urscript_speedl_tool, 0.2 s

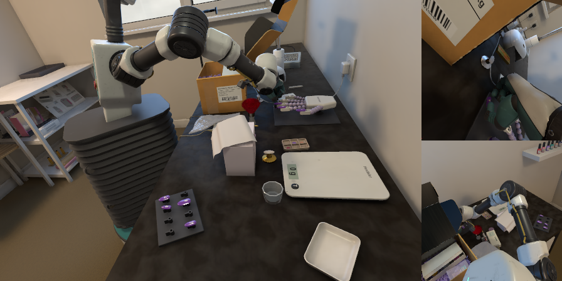R 209 436 858, 30 95 -10, 12 7 99, 5, tips 17 32 107, 18 62 108, 6 43 74, -10 40 66, -21 39 60. Base. Camera 1195, -9 55 83, 99 16 0

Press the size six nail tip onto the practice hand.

speedl(in_tool([0.001, 0.001, 0.005, 0.00, 0.00, 0.00]), a=5)
rq_move(242)
set_thumb([0.000, 0.000, 0.000])
set_index([0.000, 0.000, 0.000])
set_middle([0.000, 0.000, 0.000])
set_ring([0.000, 0.000, 0.000])
set_little([0.000, 0.000, 0.000])
set_base([0.000, 0.000, 0.00])
